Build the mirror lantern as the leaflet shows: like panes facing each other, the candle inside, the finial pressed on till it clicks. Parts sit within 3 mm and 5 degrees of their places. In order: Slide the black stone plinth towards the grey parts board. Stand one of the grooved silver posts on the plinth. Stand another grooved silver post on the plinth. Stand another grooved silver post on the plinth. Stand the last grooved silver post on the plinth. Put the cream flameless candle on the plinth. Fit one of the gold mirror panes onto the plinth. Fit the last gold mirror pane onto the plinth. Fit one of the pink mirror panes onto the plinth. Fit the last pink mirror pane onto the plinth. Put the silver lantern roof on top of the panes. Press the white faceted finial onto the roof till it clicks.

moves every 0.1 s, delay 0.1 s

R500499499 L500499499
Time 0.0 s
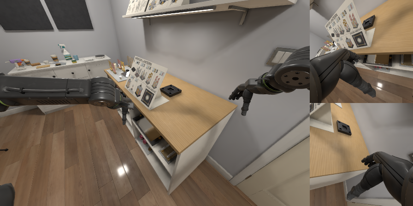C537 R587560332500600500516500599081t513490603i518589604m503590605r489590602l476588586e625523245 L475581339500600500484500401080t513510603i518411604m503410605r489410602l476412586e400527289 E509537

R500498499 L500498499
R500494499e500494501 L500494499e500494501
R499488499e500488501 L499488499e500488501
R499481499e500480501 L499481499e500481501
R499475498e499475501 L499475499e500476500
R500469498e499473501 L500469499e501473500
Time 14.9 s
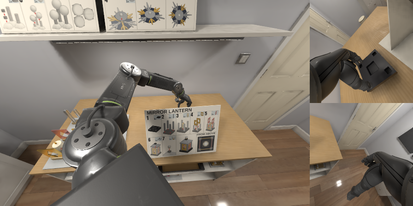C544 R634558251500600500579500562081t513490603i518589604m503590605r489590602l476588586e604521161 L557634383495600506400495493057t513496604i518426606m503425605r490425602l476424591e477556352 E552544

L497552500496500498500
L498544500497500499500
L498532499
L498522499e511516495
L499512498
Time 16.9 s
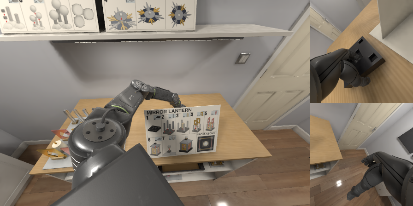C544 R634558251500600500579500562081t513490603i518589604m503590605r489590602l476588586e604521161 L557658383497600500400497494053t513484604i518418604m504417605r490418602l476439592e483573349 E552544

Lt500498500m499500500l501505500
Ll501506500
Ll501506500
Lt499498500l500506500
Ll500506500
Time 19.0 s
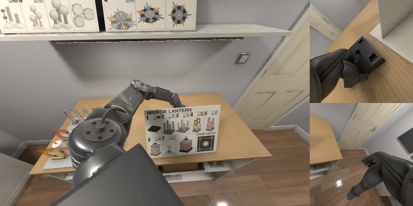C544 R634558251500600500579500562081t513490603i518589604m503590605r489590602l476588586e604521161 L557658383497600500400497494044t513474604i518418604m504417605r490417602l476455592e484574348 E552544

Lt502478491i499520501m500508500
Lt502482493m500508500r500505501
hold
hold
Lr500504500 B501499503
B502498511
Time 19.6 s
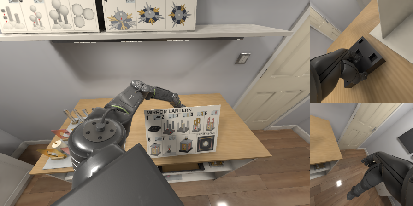C544 R634558251500600500579500562081t513490603i518589604m503590605r489590602l476588586e604521161 L557658383497600500400497494038t513470603i518419605m504418605r490418602l477424591e484573349 E552544

B505496523
B507493535
B510491547
B512489557
B515487566
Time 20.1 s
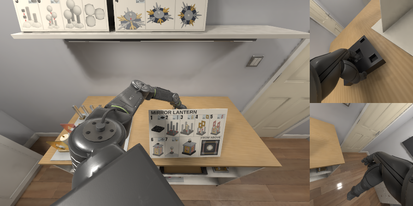C544 R634558251500600500579500562081t513490603i518589604m503590605r489590602l476588586e604521162 L558658383497600500400497495039t512469602i519418605m505417605r491416601l477424591e484574349 E552544

B516486572
B517486577
Lt505484493m498510500r498508502 B518485580
B518484581
B518485580
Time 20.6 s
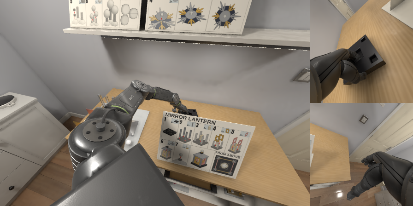C544 R634558251500600500579500562081t513490603i518589604m503590605r489590602l476588586e603521162 L557658383497600499400497495039t511469602i519418605m505416605r491415601l477424591e483574349 E552544

B517486577
Lt503483493m499509501r499504501 B516486572
B514487565
B512489556
B510491546
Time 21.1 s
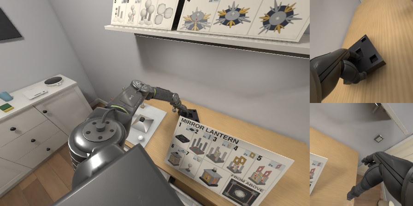C544 R634558251500600500579500562081t513490603i518589604m503590605r489590602l476588586e603521161 L557658383497600499400497495039t511468602i520418605m504415605r492414602l477424591e483574349 E552544

B507493535
B505496523
hold
Lt506483492m499510500r497505501
hold
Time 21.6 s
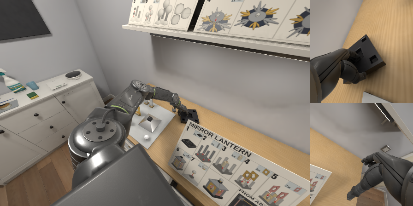C544 R634558251500600500579500562081t513490603i518589604m503590605r489590602l476588586e603521161 L557658383497600500400497495039t511469602i519419605m504416605r492414602l477424591e483574349 E552544

hold
hold
L499500500500500500500t505486494i498515501m499507500r498504501
Lt502494498i499506501m500503500r499501500
Lt500499500i500499500m500499500r500499500
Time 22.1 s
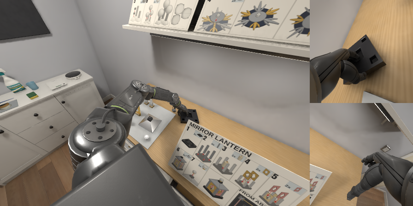C544 R634558251500600500579500562081t513490603i518589604m503590605r489590602l476588586e604521161 L557658383497600500400497495039t511470602i519419605m504416605r491415602l477424591e483574349 E552544

Lt500501500i500498500m500498500r500498500l500499500
Lt500501500i500498500m500498500r500497500l500498499
Lt500502500i500498500m500498500r500497500l500497499
Lt500507501i500496500m500496500r499497500l500496498
Lt501519502i499495500r498497500l500494497
Lt502525502i499497500m499498500l500496498
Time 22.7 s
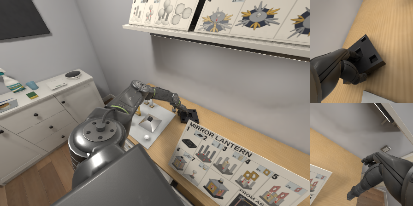C544 R634558251500600500579500562081t513490603i518589604m503590605r489590602l476588586e604521161 L557658383497600500400497495046t510473603i519414605m504412605r492411602l477422590e484574348 E552544

Lt502521501i499501500r497497500l500498499
L500498500t501513500i499504501r497497500l499500500
R498501503500498500500 L501493500i499504501r496497500
R496504507500495500500 L501486501i500504500m500502500
R492508515500490500500 L501474503500499500500t501502500i500505500m500503500r496497499
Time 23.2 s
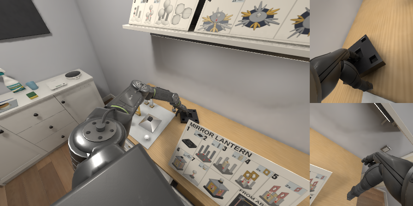C544 R634558251500600500578500562081t513490603i518589604m503590605r489590602l476588586e604521161 L557658383497600500400497495073t512498605i518414605m503410605r491411603l477422591e484574349 E552544

R489513523500485500500 L498464505500497500500i500505500m500504500r495498499
R486516530500481500500 L489462509500494499500i500504500m500505500r499500499
R484518534500478500500 L477465513500490499500t500499500m500503500r502504500l500502501
R483519535501477500500 L463470518500485499500t500493500i500507500m500507500r503509500l500508501e467472504
R483520536501476500500e510502528 L452473522500480500500t500489500i500511500m500511500r502513500l500512501e461472501
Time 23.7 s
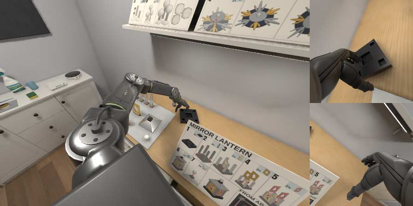C544 R630564261500600499563501578081t513490603i518589604m503590605r489590602l476588586e607521167 L555645386497600500401497489069t513500605i518421605m503416605r488409602l477423591e477565351 E552544

R483521536501476500500e510503530 L446474524500478500500t500489500i500512500m500513500r500512500l500511500e458475499
R484521536501476500500e510505532 L444475524500477500500t500490500i500512500m500512500r500512500l500503500e455482495
R484521537501476500500e510509534 L443475525500477499500t500492500i500505500m500512500r500512500l500503500e455488492
R484520537501476500500e509511535 L443475525500477499500t500497500i500505500m500510500r500512500e456492489
R484520537501476500500 L444474526500477499500t500497500m500505500r500510500
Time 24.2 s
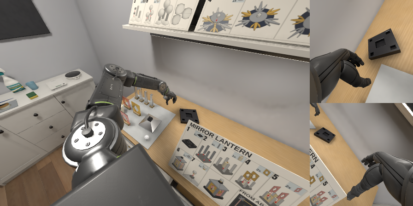C544 R623573277500600499532501595081t513490603i518589604m503590605r489590602l476588586e611523180 L533634396498600500409498459039t513486605i518437605m503432605r490428602l477435592e459555350 E552544

R484520536501476500500 L444475525500477500500t500499500i500502500m500499500
R484520536501476500500 L445475524500477500500t500490498i500506499m500501500
R484521536501476500500 L446476523501478500500t500498499i500501500m500501500
R484520536501476500500 L454480520501481500500t500490498i500505499m500504499
R484521536501476500500 L463486516501485500500t500504500i500497500m500501500
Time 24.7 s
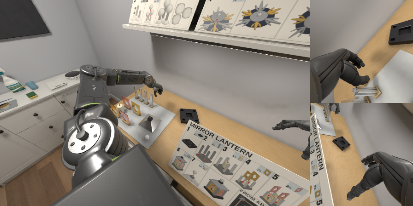C544 R616581293500600499497501600081t513490603i518589604m503590605r489590602l476588586e615530196 L509623407500600499428500430026t513479604i518442605m503438605r490438602l477437592e441553343 E552544

R485524535501477500500e498525544 L476496510500490501500t500504501
R485529534501478500500 L487503505
R488535529501481500500 L494505502
R490541522501485500500 L498503499
R493538512501491500500
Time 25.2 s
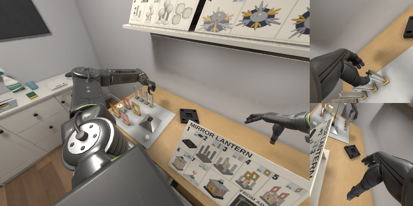C544 R610593309500600499463501593081t513490603i518589604m503590605r489590602l476588586e614541214 L499622412500600500439499421031t513483605i518439605m503439605r490438602l477437592e437554341 E552544

R496529505
R498516500
R499507498
hold
hold
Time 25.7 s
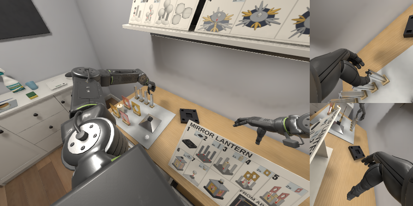C544 R608604312500600500456500590081t513490603i518589604m503590605r489590602l476588586e613550219 L499622412500600500439500421031t513483605i518439605m503439605r490438602l477437592e437554341 E552544

R500499499500499500500
hold
R500499498
hold
hold
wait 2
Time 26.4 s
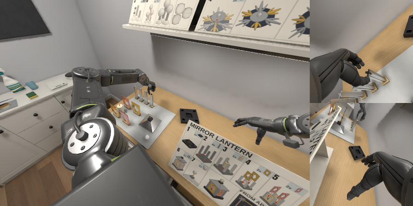C544 R609604312500600500455500589081t513490603i518589604m503590605r489590602l476588586e613550219 L499622412500600500439499421031t513483605i518439605m503439605r490438602l477437592e437554341 E552544

R499499497 L500499499
hold
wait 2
L500502498
L500507498
L500514498
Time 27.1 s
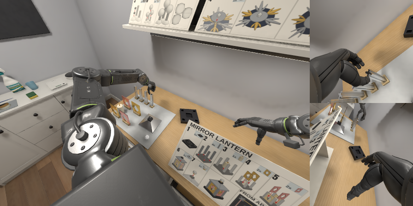C544 R608604312500600500455500589081t513490603i518589604m503590605r489590602l476588586e613550219 L499622413500600500439500421031t513483605i518439605m503439605r490438602l477437592e438554341 E552544

L500519498
L500518498
L500513498
L500507498
hold
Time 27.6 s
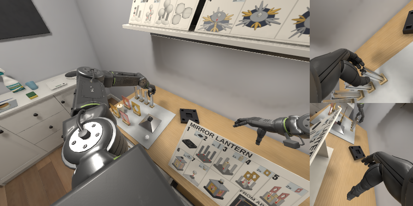C544 R608604312500600500455500589081t513490603i518589604m503590605r489590602l476588586e613550219 L499629412499600500439499421031t513483605i518439605m503439605r490438602l477437592e440555342 E552544

hold
Lt500497500i500501500m500502500r500503500l500502500
Lt500494500i500504500m500505500r500505500l500504500
Lr500505500l500504500
Lt500495500m500505500r500505500l500504500
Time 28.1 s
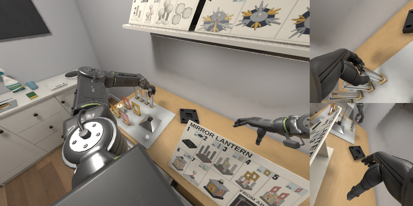C544 R608604312500600500455500589081t513490603i518589604m503590605r489590602l476588586e613550219 L499630412500600500439499421025t513479605i518441605m503442605r490441602l477439592e440555342 E552544

Lt500496500i500504500m500505500r500505500l500505500
Lt500496500r500505500l500505500
Lt500496500i500503500m500505500r500505500l500506500
Lt500499500i500504500m500503500r500505500l500506500
Lt500501500m500499500r500505500l500506500
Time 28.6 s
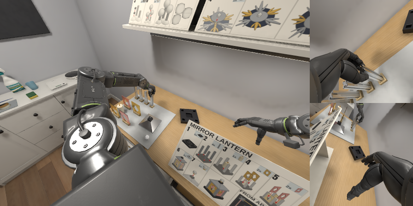C544 R608604312500600500455500589081t513490603i518589604m503590605r489590602l476588586e613550219 L499630412500600500439499421015t513475605i518446605m503447606r490449602l477447592e440555342 E552544

Li500504500r500505500l500506500
Lt500494499i500499500m500502500r500502500l500501500
Lt501487497i500502499m500504499
Lt501483495i500504498m500505498
Lt501486496i500507498m500505498
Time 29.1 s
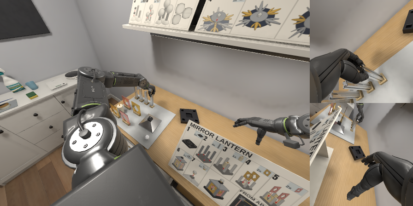C544 R608604312500600500455500589081t513490603i518589604m503590605r489590602l476588586e613550219 L499630412500600500439499421013t513473605i518447605m503447606r490453602l476451592e440555342 E552544

L500498498i499508498m500507498l501501500
L500492498m500505498
L500485498t500488496i499511497
L502477497500499500500t500490496i500509497m501502499
L506473495t500492497i500508497m501501500
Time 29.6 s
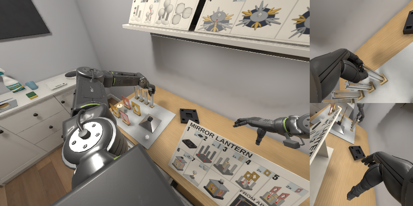C544 R608604312500600499455500589081t513490603i518589604m503590605r489590602l476588586e613550219 L499628412500600500439500421010t513471604i518446605m503451604r490453602l477452592e439554342 E552544

L516477490500497500500t500491497
R500499498 L528485484500495500500t502489497i499508498
L542492478500492500500t502488496i499509497m500502499
L552496474501490500500t503487496
L558497471501489500500i499511497m500503499r500501500
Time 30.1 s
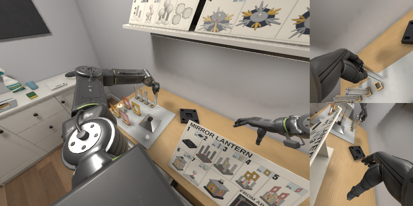C544 R609604312500600500455500589081t513490603i518589604m503590605r489590602l476588586e613550219 L510621407499600499445499417010t512471604i518447605m503450605r490453602l477452592e440553342 E552544

L561497469500489499500
L561497468500489499500
L561498468500489499500e550495514
L561498468500489500500e554493513
L561497469500488500500
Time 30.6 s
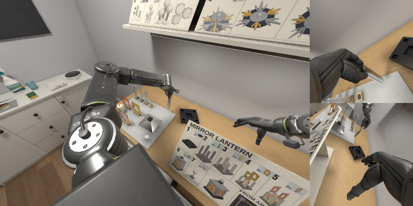C544 R608604312500600500455500589081t513490603i518589604m503590605r489590602l476588586e613550219 L535620395500600500459500409009t512471604i518447606m503451605r490454602l477452592e455552348 E552544

L560497469500488500500
L561497469500489500500
L560498468500489500500
L560498468501489500500e569500493
Re499499501 L559497469501489499500
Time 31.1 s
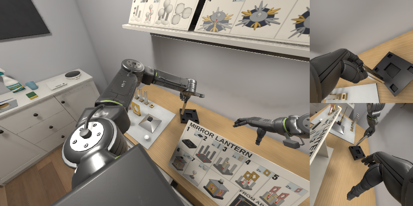C544 R608604312500600500455500589081t513490603i518589604m503590605r489590602l476588586e613550219 L561620382500600499476499403009t512471604i518447606m503451605r490454602l477452592e480551351 E552544

L556497471501490499500
L547499475500491499500e556503483
Re499501502 L535504480500493500500e546501483
L521508488e531501487
L510510494
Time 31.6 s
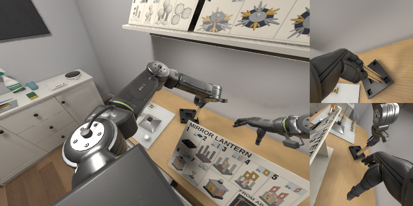C544 R608604312500600500455500589081t513490603i518589604m503590605r489590602l476588586e612549219 L582620372500600499489499401009t512471604i518447606m503451605r490454602l477452592e505551346 E552544

L503508497
hold
hold
hold
L499499499501498500500t503488496i499512496
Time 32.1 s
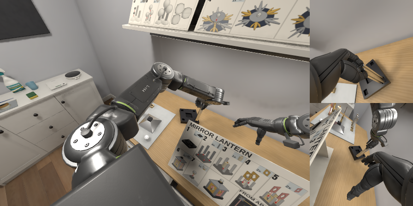C544 R608604312500600500455500589081t513490603i518589604m503590605r489590602l476588586e613549219 L584623371500600500490500401009t512471604i518447606m503451605r490454602l477452592e509552344 E552544

L499499498501496499500
L498500497502492499500
L498501496503490498500e511500495
Re499501502 L497502496504487498500e514497493
L498501496504487498500e514496492
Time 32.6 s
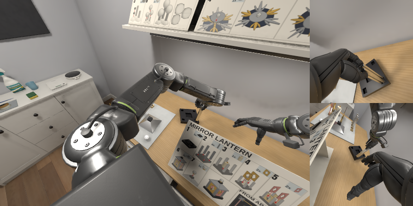C544 R608605312500600500455500589081t513490603i518589604m503590605r489590602l476588586e613549219 L583624370501600502499502400009t513471604i517447606m503451605r490454602l477452592e511553343 E552544

L498501496503489499500e512499493
L498499497503493499500e510497494
hold
L499499499501498500500
L500498499500499500500
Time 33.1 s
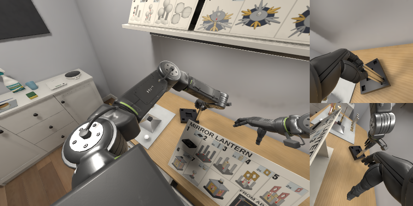C544 R608604312500600500455500589081t513490603i518589604m503590605r489590602l476588586e612548219 L583624370503600507512506401009t513471604i517447606m503451605r490454602l477452592e514549341 E552544

L499499499
hold
Li500512495m500501500
L499499499500501500500
L499499499500503500500
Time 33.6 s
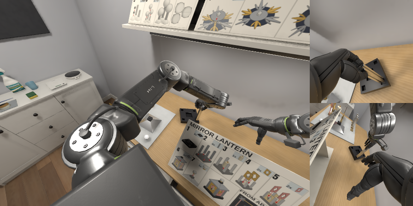C544 R608604312500600500455500589081t513490603i518589604m503590605r489590602l476588586e613548219 L583623370503600507512506401009t513471604i518447605m503451605r490454602l477452592e515549341 E552544

L499500498500504500500
hold
L499501498500502500500
L499501499
L499501499
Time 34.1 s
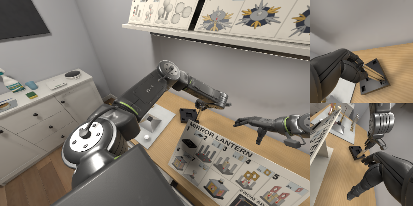C544 R608604312500600500455500589081t513490603i518589604m503590605r489590602l476588586e613548219 L583624369503600506508506401009t513471604i518447605m503451605r490454602l477452592e514549341 E552544

L499501499
L499502499
L499502499
L499503499
L499504500499500499500
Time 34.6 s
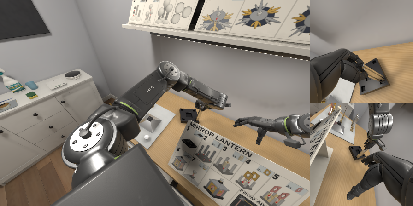C544 R608604312500600500455500589081t513490603i518589604m503590605r489590602l476588586e613548219 L583625369503600506508506401009t513471604i518447605m503451605r490454602l477452592e514550341 E552544

L499504500t503488496i499510496
hold
hold
L499500499
L499497499
L499494499
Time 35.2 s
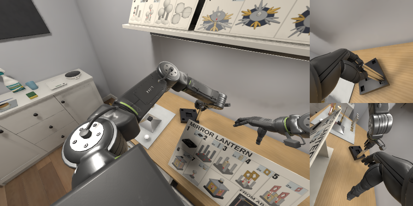C544 R608604312500600500455500589081t513490603i518589604m503590605r489590602l476588586e613548220 L583625370504600506508505400009t513470604i518447604m503451605r490454602l477452592e514550342 E552544

L499492499t504489497i498512497
L499492499
hold
hold
hold
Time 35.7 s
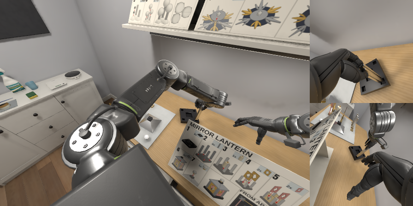C544 R608604312500600500455500589081t513490603i518589604m503590605r489590602l476588586e613548219 L583623370504600505508505400009t514471604i517447605m503451605r490454602l477452592e513549342 E552544

Lt501488496
hold
L498500499500502499500
L498501499499504498500
L498502499498506498500
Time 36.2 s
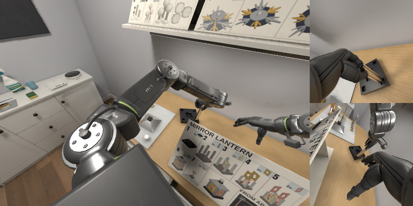C544 R608604312500600500455500589081t513490603i518589604m503590605r489590602l476588586e612548219 L583623370504600505508505400009t514471604i517447605m503451605r490454602l477452592e513549342 E552544

L498502499498506498500
L498502500498504498500
hold
L499501499
L499501499
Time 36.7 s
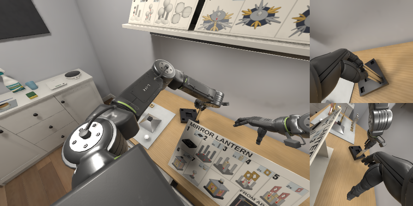C544 R608604312500600500455500589081t513490603i518589604m503590605r489590602l476588586e613548219 L583624370507600502501502400009t514471604i517447605m503451605r490454602l477452592e510549343 E552544

L499502499
L499503499t501489497
L499503499
L500504498
hold
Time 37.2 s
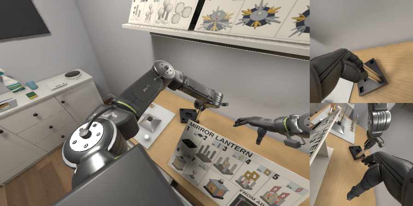C544 R608604312500600500455500589081t513490603i518589604m503590605r489590602l476588586e613548219 L583625370507600502501502400009t513471605i517447605m503451605r490454602l477452592e510550343 E552544

hold
L499500499
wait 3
Lt500488496
L498499499
hold
hold
